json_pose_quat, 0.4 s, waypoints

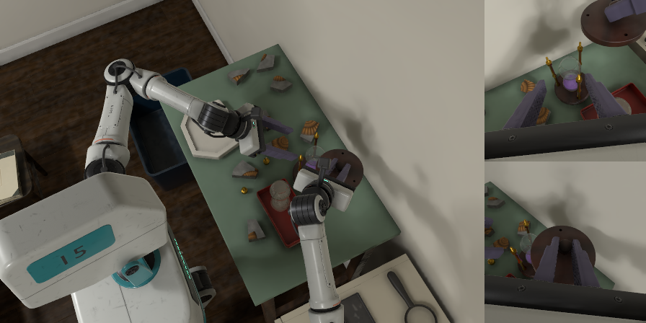R 590 88 246, 61 47 -64, 61 -80 0, 22. L 515 225 202, 68 -21 -71, -30 -95 -1, 70. Base. Camera 235 -337 1370, 11 43 -89, 91 -40 -8
{"right": {"position": [0.590, 0.088, 0.246], "rotation": [0.136, -0.857, -0.289, -0.405], "gripper": 0.022}, "left": {"position": [0.515, 0.225, 0.202], "rotation": [0.057, 0.912, -0.143, 0.380], "gripper": 0.070}, "base": [0.000, 0.000, 0.000]}

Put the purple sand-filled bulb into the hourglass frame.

{"right": {"position": [0.581, 0.178, 0.233], "rotation": [0.167, -0.833, -0.346, -0.398], "gripper": 0.000}, "left": {"position": [0.479, 0.264, 0.206], "rotation": [0.135, 0.865, -0.325, 0.358]}}
